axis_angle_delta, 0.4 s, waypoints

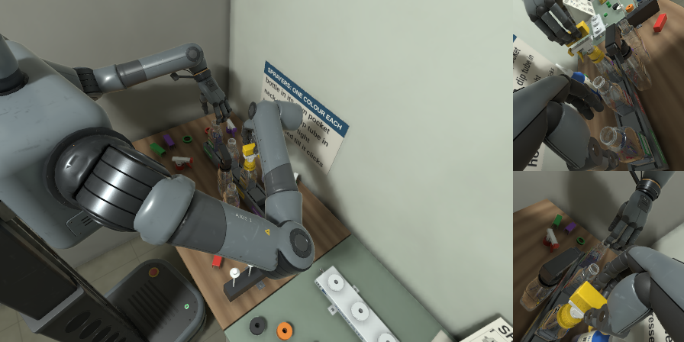R 526 -110 254, 0 0 -100, 27 96 0, 19, tips 16 26 123, 25 63 125, 6 60 124, -13 56 121. L 581 124 209, 4 0 -100, 3 100 1, 58, tips 17 -9 124, 27 -84 124, 6 -84 125, -16 -84 121. Base. Camera -6 -488 907, 54 35 -77, 63 -77 9

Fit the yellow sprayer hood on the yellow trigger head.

right position: 0.0 0.4 -0.8; rotation: -0.13 0.17 0.98 4.6; gripper: 0.4; thumb: 0.6 3.8 -1.6; index: -0.2 -2.1 -0.9; middle: 0.0 -1.2 -0.6; ring: 0.0 -0.6 -0.2
left position: 0.0 0.0 0.0; gripper: 5.9; thumb: 0.0 0.0 0.0; index: 0.0 0.0 0.0; middle: 0.0 0.0 0.0; ring: 0.0 0.0 0.0
base: 0.0 0.0 0.0
